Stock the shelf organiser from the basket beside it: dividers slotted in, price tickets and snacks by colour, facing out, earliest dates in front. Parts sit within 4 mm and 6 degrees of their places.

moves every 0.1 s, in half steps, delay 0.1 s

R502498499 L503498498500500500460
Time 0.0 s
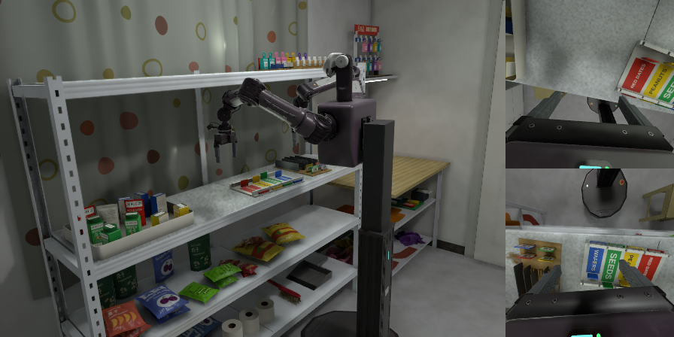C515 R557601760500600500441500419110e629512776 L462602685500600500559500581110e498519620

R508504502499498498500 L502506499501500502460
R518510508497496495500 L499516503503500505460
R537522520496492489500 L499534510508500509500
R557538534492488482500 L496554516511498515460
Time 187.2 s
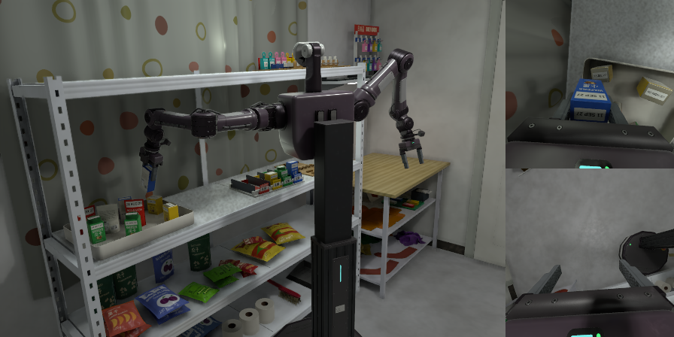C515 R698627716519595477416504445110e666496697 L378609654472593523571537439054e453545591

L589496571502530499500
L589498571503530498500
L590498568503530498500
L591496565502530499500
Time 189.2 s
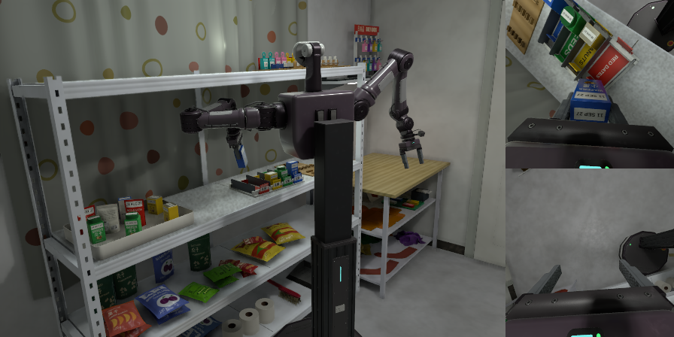C515 R698627717519595477416504445110e666496697 L476606728517592536480539410054e433547637

L591494558502528499500e512502609
L591494558503528501500e519500609
L591496558503528501500e529496606
L591496558502528499500e534480598
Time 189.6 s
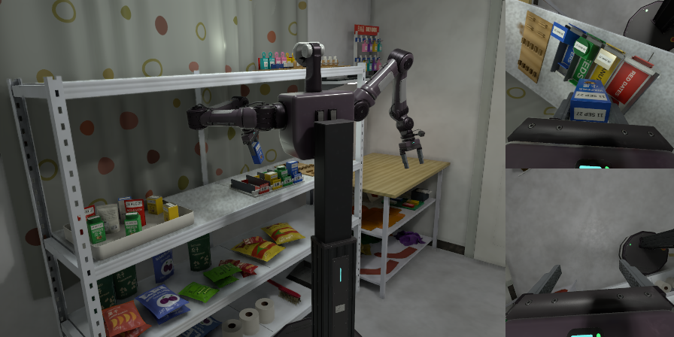C515 R698627717519595477416504445110e666496697 L499605744525592531459539418054e435547662

L589496558503526498500e543476591
L589496555505526501500
L588496553506526503500
L585494551506524503500
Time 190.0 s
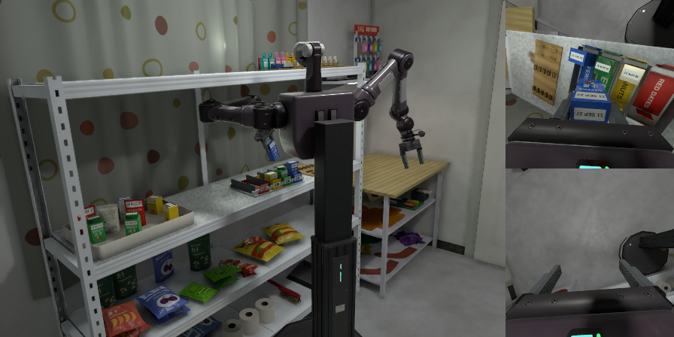C515 R698627717519595477416504445110e666496697 L519605758530591527442541429054e445543683

L576494544506520503500
L554496529506514503500
L530498515505508501500
L512498505503504501500
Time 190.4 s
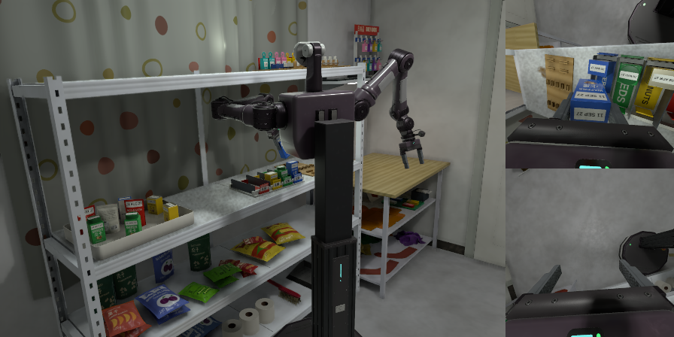C515 R698627717519595477416504445110e666496697 L534605767532591527432541439054e457542697

hold
hold
hold
hold
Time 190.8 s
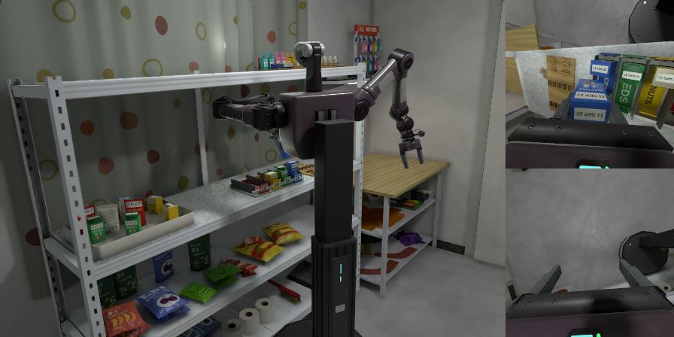C515 R698627716519595477416504446110e666496697 L535605767532591527431542440054e459542698

hold
L499498494
L496498493
L496498493
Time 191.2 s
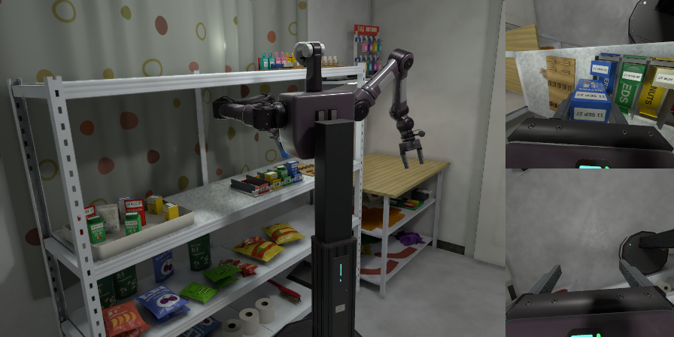C515 R698627717519595477416504446110e666496697 L535605767532591527431542440054e459542698

hold
hold
hold
L501508497499500503500
L501522497497500506500
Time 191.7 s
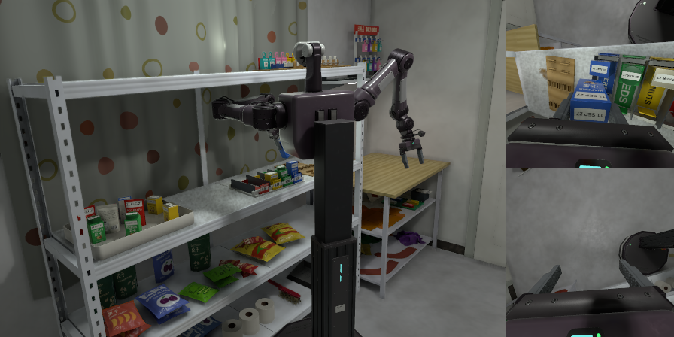C515 R698627717519595477416504446110e666496697 L535605767532591527431542440054e458542698

L502540499491500512500
L503554501486500515500e549498537
L506560503485500518500e560484539
L505562504486500520500e570486541
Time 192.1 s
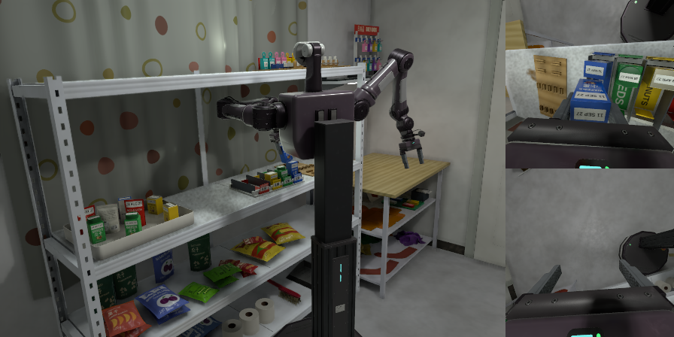C515 R698627716519595477416504445110e666496697 L536613767524595520428532438054e465542703

L504562502485500518500e573500539
L504560500485500518500e578500536
L502556499487500517500e575504531
L501546502489500513500e567510524
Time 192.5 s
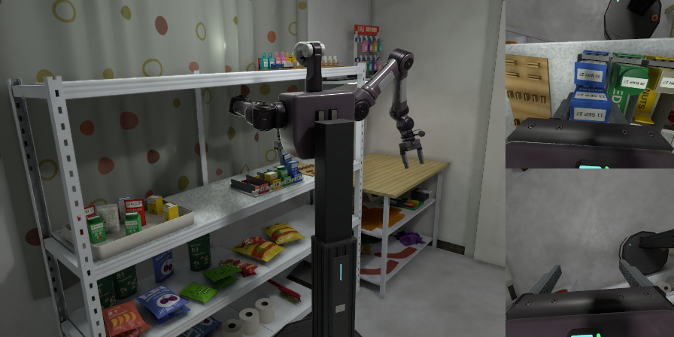C515 R698627717519595477416504445110e666496697 L537628769510599508425513435054e480540711

L502534499492500509500e553514516
L501522497495500507500
L500514496498500504500
L498510497499500503500
